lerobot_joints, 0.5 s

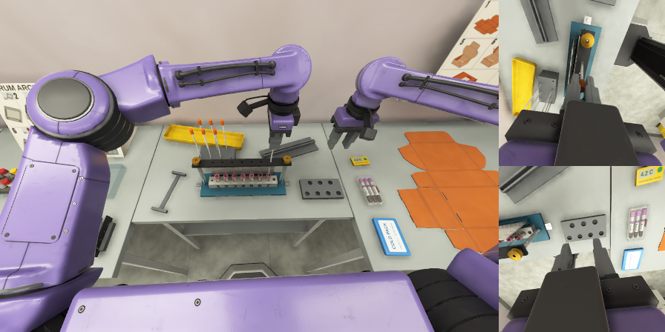R joints 140 57 41 108 -39 -95 66, 478 -297 222, 0 0 -100, 0 -100 0, 37. L joints 114 0 78 75 -31 -104 13, 465 -92 252, 0 2 -100, -100 3 0, 11. Torso joints 805. Base. Head -3 56. Camera 121 -4 649, 56 -3 -83, -5 -100 0
{"right_j1.pos": 140.3, "right_j2.pos": 56.9, "right_j3.pos": 41.3, "right_j4.pos": 108.2, "right_j5.pos": -38.8, "right_j6.pos": -94.8, "right_j7.pos": 66.4, "right_grip.pos": 39, "left_j1.pos": 114.5, "left_j2.pos": -0.5, "left_j3.pos": 78.0, "left_j4.pos": 75.3, "left_j5.pos": -30.8, "left_j6.pos": -104.5, "left_j7.pos": 13.5, "left_grip.pos": 11, "t1.pos": 804.8, "forward.pos": 0.0, "left.pos": 0.0, "turn_left.pos": 0.0, "pan.pos": -2.7, "tilt.pos": 56.1}

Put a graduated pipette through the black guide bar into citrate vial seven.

{"right_j1.pos": 140.3, "right_j2.pos": 56.8, "right_j3.pos": 41.3, "right_j4.pos": 108.2, "right_j5.pos": -38.8, "right_j6.pos": -94.8, "right_j7.pos": 66.4, "right_grip.pos": 39, "left_j1.pos": 113.5, "left_j2.pos": -0.4, "left_j3.pos": 77.3, "left_j4.pos": 76.1, "left_j5.pos": -32.4, "left_j6.pos": -102.6, "left_j7.pos": 13.0, "left_grip.pos": 8, "t1.pos": 804.8, "forward.pos": 0.1, "left.pos": 0.0, "turn_left.pos": 0.0, "pan.pos": -2.7, "tilt.pos": 56.0}
